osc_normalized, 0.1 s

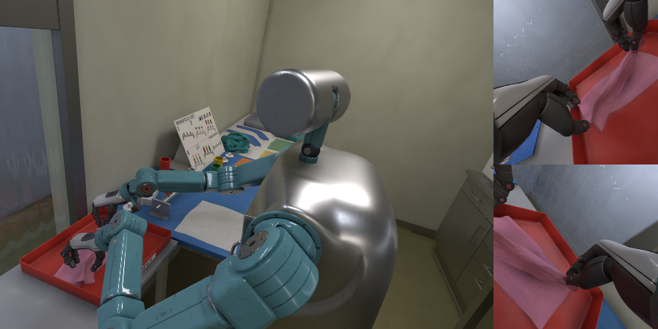R 638 -90 65, 17 6 -98, 92 35 18, 0, tips 14 39 125, 22 50 125, 4 49 127. L 544 82 75, 15 2 -99, -98 -15 -15, 37, tips 15 -21 124, 21 -73 125, 4 -72 125. Base. Camera 47 558 724, 19 -89 -41, -94 -28 17

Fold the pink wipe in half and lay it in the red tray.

[0.000, 0.000, 0.000, 0.000, 0.000, 0.000, 1.00, 0.000, 0.000, 0.000, 0.000, 0.000, 0.000, 0.000, 0.000, 0.000, -0.024, -0.002, 0.003, 0.004, -0.026, -0.023, 0.23, 0.000, 0.000, 0.000, 0.000, 0.000, 0.000, 0.000, 0.000, 0.000, 0.000, 0.000, 0.000]
